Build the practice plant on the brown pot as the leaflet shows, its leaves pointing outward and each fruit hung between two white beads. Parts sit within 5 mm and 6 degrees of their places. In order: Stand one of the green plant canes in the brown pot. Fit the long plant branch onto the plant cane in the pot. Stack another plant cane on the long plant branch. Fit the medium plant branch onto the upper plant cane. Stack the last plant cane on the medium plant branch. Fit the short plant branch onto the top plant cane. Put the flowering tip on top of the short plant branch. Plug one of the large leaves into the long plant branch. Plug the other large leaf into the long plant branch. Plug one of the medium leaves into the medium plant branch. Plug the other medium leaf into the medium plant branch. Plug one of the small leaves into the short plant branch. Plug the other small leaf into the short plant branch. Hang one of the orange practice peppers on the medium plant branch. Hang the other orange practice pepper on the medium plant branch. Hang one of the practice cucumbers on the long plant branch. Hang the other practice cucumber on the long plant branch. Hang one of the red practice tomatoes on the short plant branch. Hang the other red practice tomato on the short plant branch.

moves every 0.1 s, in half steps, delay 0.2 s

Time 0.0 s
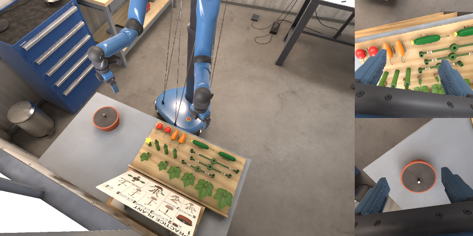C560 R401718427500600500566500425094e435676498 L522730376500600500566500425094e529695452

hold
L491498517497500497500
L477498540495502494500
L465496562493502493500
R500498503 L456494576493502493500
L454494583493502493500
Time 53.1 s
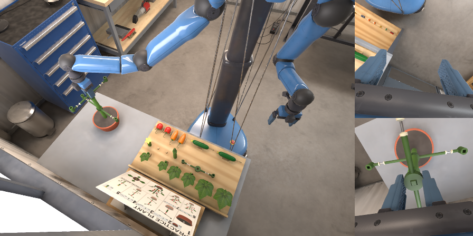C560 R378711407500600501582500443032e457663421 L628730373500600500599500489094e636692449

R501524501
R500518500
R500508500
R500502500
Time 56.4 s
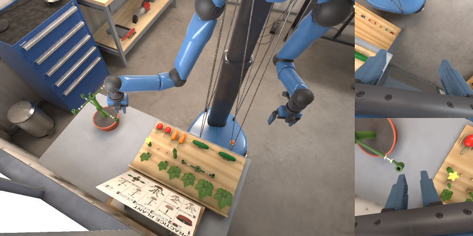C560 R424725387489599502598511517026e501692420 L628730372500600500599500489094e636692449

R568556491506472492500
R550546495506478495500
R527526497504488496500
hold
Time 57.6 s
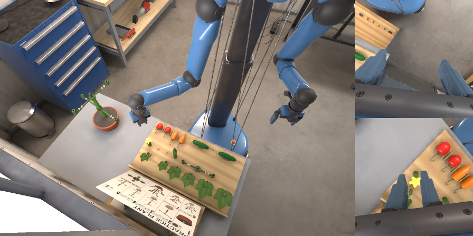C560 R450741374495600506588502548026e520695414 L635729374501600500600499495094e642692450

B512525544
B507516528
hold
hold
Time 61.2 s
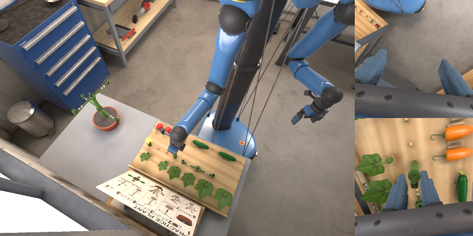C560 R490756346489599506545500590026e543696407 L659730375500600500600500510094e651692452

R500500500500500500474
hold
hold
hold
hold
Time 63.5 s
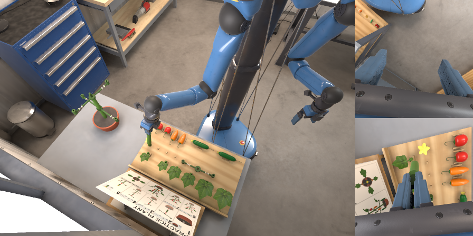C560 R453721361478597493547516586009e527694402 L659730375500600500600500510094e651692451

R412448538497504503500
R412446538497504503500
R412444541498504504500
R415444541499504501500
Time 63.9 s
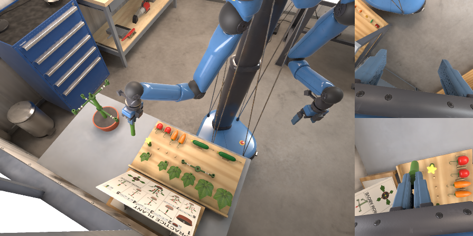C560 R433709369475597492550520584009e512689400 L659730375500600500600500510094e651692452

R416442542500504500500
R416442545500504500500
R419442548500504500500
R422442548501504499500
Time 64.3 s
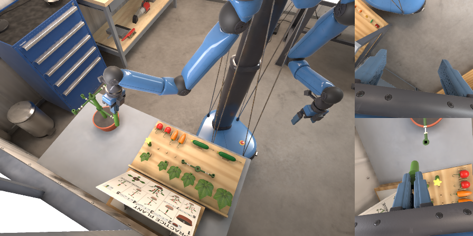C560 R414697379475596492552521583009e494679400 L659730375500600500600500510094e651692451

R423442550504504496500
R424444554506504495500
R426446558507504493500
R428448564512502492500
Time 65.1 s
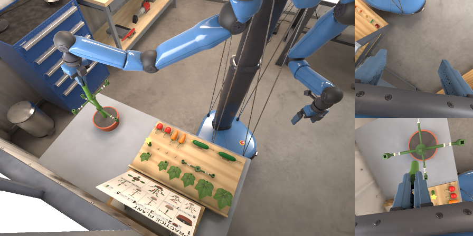C560 R381675403486599503557506582009e463641407 L659730375500600500600500510094e651692451

R497510506
hold
hold
hold
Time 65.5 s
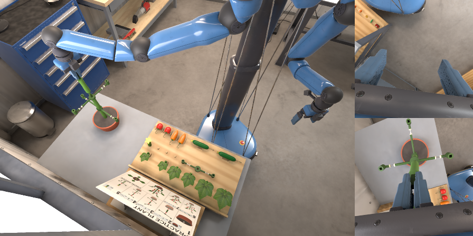C560 R378675408490599508557499582009e461637408 L659730375500600500600500510094e651692452

hold
R500506500
R500510500
R501512499499500501500
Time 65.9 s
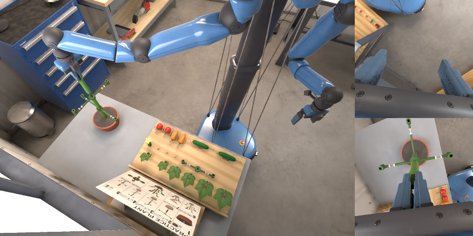C560 R378676408490599508557499582009e461637408 L659730375500600500600500510094e651692451

R501510499
R500510500
R500512500
R501518501
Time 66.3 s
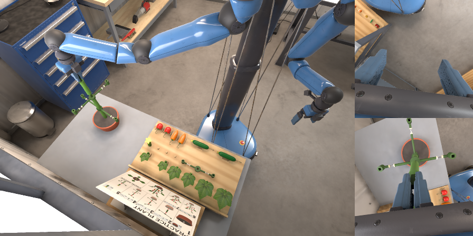C560 R378678407490599507557500582009e462639408 L659730375500600500600500510094e651692451

R501522501
R500524500
R500522500
R500516500
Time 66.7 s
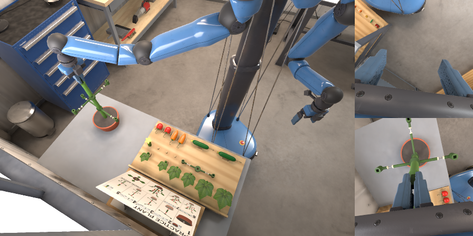C560 R378683408490599507557500582009e463640408 L659730375500600500600500510094e651692451

R500508500
R500502500
hold
hold
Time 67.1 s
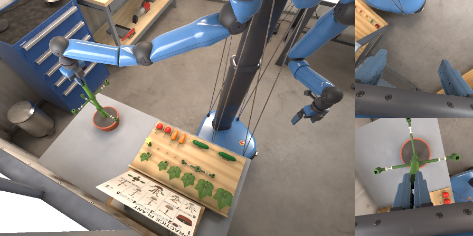C560 R378685407490599507557500582009e463641408 L659730375500600500600500510094e651692451

R500500500500500500515
hold
hold
hold
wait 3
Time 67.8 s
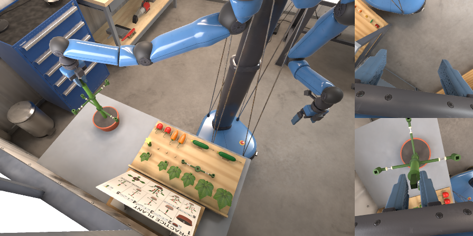C560 R378685407490599507557500582024e463641408 L659730375500600500600500510094e651692451

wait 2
R503490500
R503480500
R503466497
R507456493
R519464479500494508500
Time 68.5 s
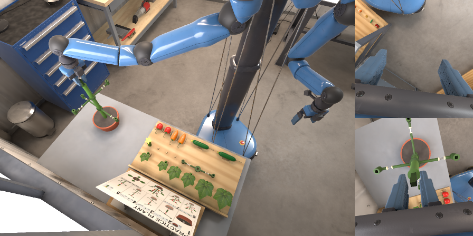C560 R379682407490599507557500582024e463640408 L659730375500600500600500510094e651692451

R534478466501490518500
R551504455502490520500
R566530447502492514515
R573548443501496510500
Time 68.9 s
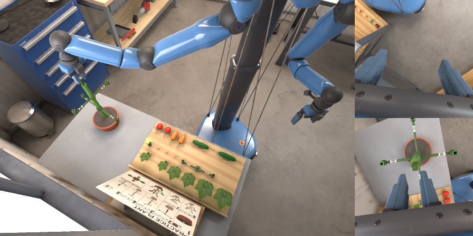C560 R384676402480598507553505585024e470654404 L659730375500600500600500510094e651692451

R574556445501498507500
R575560449503498506500
R575560452
R577558453501500501500
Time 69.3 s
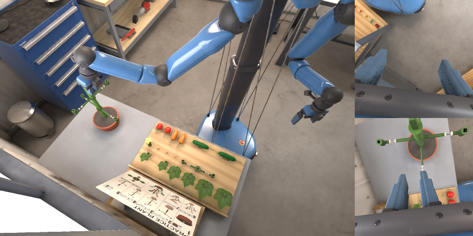C560 R400686390472596507550508586027e486672399 L659730375500600500600500510094e651692451

R577558453
R580558453
R581558455501500499500
R579558456
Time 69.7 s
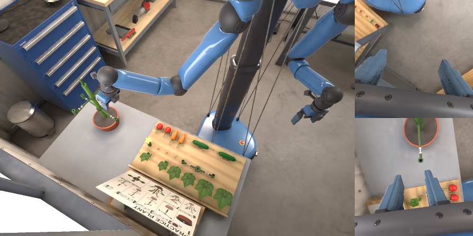C560 R417699380470595508550508586039e502683397 L659730375500600500600500510094e651692451

R581556458
R584554458500502497500
R582554459
R582554459500500497500
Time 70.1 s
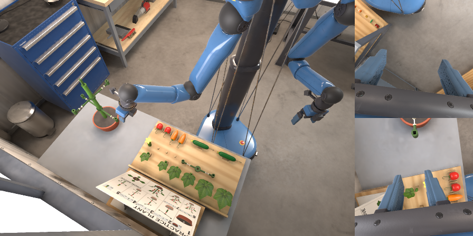C560 R435712370471595509550507586039e518691397 L659730375500600500600500510094e651692451

R584554458500500497500
R584554458502500496500
R585554459
R584554461499500496500
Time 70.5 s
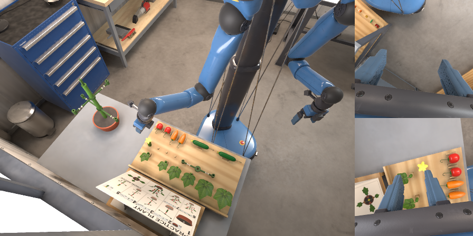C560 R453724360473596510550506586039e531694400 L659730375500600500600500510094e651692451

R584552461497502494500
R586552461499500493500
R586554461
R586554461499498496500
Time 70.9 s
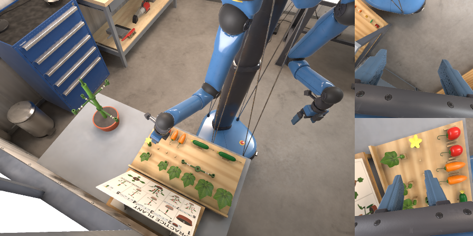C560 R472736351476596510551504586039e539696404 L659730375500600500600500510094e651692451

R586554461499498493500
R585556462499498493500
R584556461499498493500
R582556459497498491500
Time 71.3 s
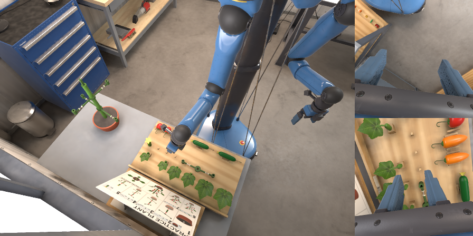C560 R491748343479597510550502586039e543696406 L659730375500600500600500510094e651692451

R582558459496496493500
R579560459496494493500
R577560459497494491500
R566556463497494491500
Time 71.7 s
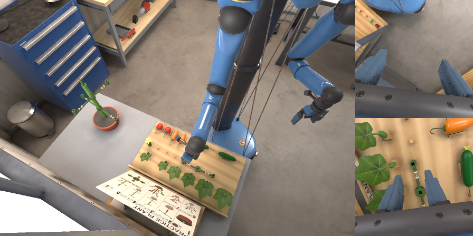C560 R509761334483598508548501588039e544696405 L659730375500600500600500510094e651692451

R551548469497494494500
R532530479496494496500
R513512491497498497500
hold
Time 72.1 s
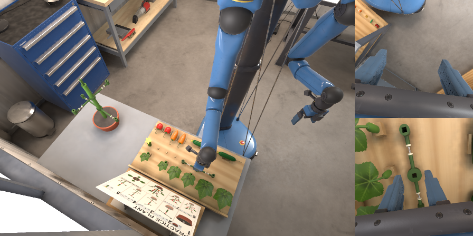C560 R523773327487599507544500590039e544696400 L659730375500600500600500510094e651692451

hold
hold
hold
R497514500
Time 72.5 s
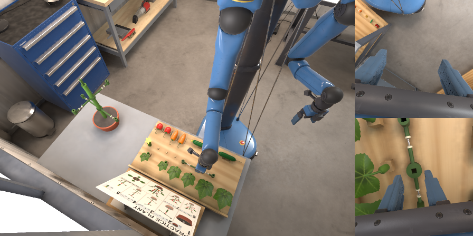C560 R523773326488599506544500590039e544696399 L659730375500600500600500510094e651692452

R496528501501500501500
R496536504
R496538504
R494532503
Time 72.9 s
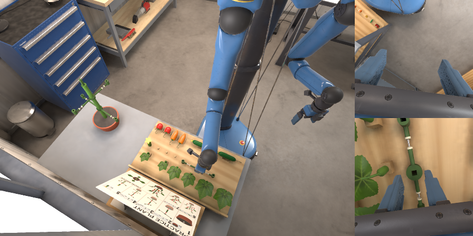C560 R523777326487599506544500590039e544695398 L659730375500600500600500510094e651692452

R496522501
R499512501
R500506500
hold
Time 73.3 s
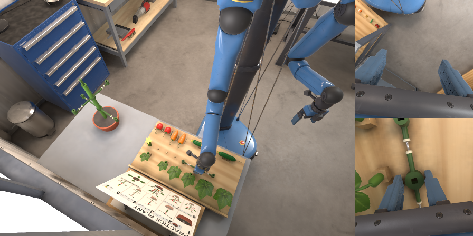C560 R522784327487599506544500590039e543695396 L659730375500600500600500510094e651692452

hold
R501500501500500500461
hold
hold
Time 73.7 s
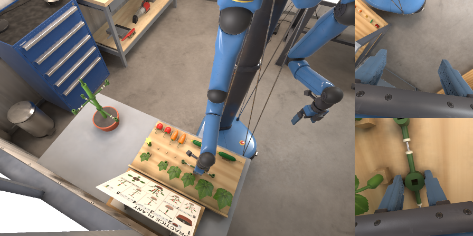C560 R522784327487599506544500590039e543695396 L659730375500600500600500510094e651692451

hold
hold
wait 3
R500492500
R500482500
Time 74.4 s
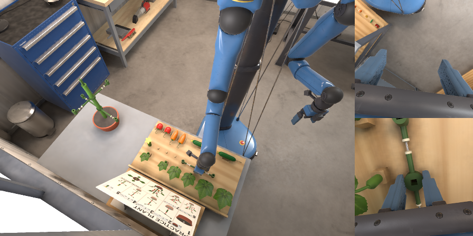C560 R522784327487599506544500590032e543695396 L659730375500600500600500510094e651692451

R500472500
R496460501500500503500
R478436515502502511500
R458416528503504521500
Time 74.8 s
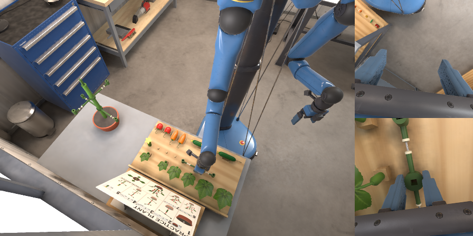C560 R522780327487599506544500590032e544695398 L659730375500600500600500510094e651692451

R441412533503506524500
R428418537503506521500
R421426538505504517500
R417432537505502514500
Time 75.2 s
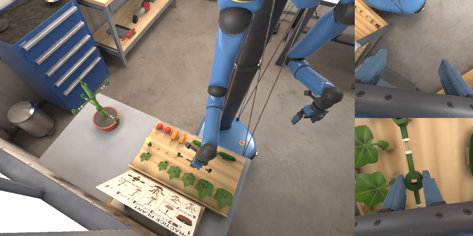C560 R512762333473596508546505588032e545696406 L659730375500600500600500510094e651692451

R412436538504502513500
R409438538502502511500
R409440538503502509500
R409442538503502506500
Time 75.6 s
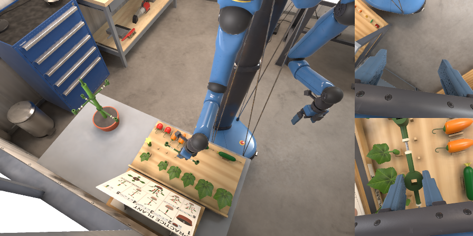C560 R493747341464593511547508588032e545697409 L659730375500600500600500510094e651692451

R409442538503502506500
R409444538503502506500
R408444536
R408444536
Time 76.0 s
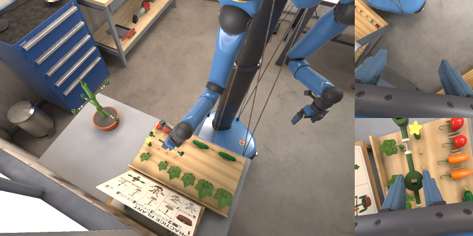C560 R474735349461591513548509587032e542696406 L659730375500600500600500510094e651692452

R411444536503500503500
R411444536
R411444536
R411442539501500499500
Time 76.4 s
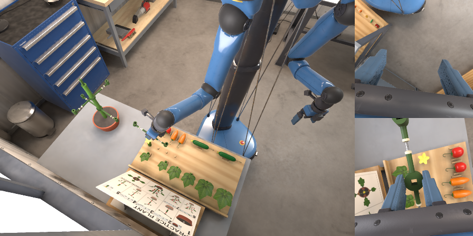C560 R454722357460590513548508587032e532695400 L659730375500600500600500510094e651692452

R414442539
R415444538501500499500
R415442538502500496500
R416442539
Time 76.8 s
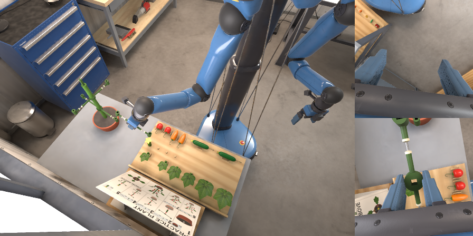C560 R435710366460591514548507587032e517690395 L659730375500600500600500510094e651692452

R418442541502500496500
R419440542500500494500
R419438542499500493500
R422440545500500492500
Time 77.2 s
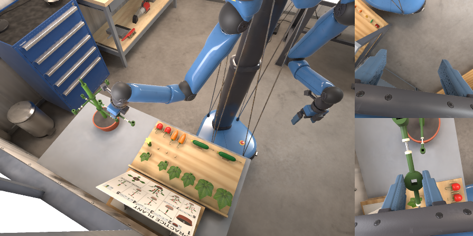C560 R416697375464592515548505587032e499681393 L659730375500600500600500510094e651692452

R422442548500500492500
R425442551500500492500
R427444554499502490500
R430446560496502487500
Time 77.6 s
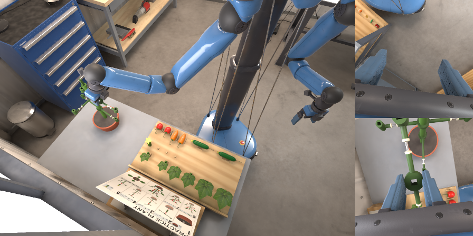C560 R399684385471595515549501587032e481666395 L659730375500600500600500510094e651692451

R434456567495504486500
R439468570492508486500
R454486565491512487500
R470500553490512490500
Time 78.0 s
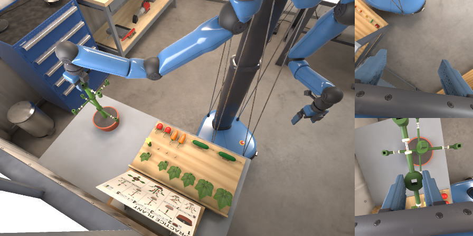C560 R384674399482598513551498586032e466646403 L659730375500600500600500510094e651692451

R485510528493508496500
R496512507
R500510497
hold
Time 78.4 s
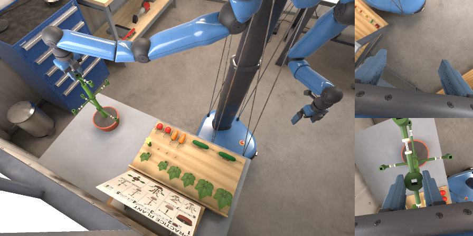C560 R378674408489599508557500582032e461637408 L659730375500600500600500510094e651692452

R501500499
hold
hold
R501504501
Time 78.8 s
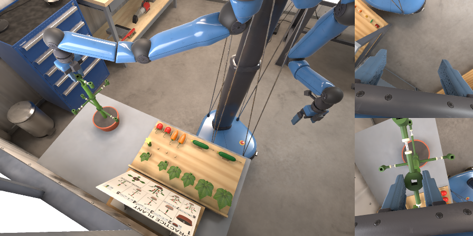C560 R378675408489599508557500582032e462638408 L659730375500600500600500510094e651692451

R503506500501502499500
R501508499
R500508497500500500500
R500510500
